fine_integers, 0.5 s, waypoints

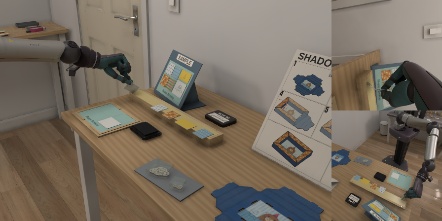R 597 518 82, 63 -38 -68, 66 72 21, 0, tips 14 39 124, 17 50 125, 6 45 62, -10 43 56, -22 42 51. Base. Camera 421 -691 533, 22 88 -43, 97 -26 -2
59673,51818,8169,9375,21278,-1258,0,1385,3935,12391,1686,5050,12537,610,4541,6223,-1003,4305,5555,-2191,4157,5073,0,0,0

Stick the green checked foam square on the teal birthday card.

57294,49399,8480,11279,21668,877,36,1885,4584,12191,1775,4595,12382,610,4441,6379,-1003,4257,5705,-2144,4108,5229,-1,1,1
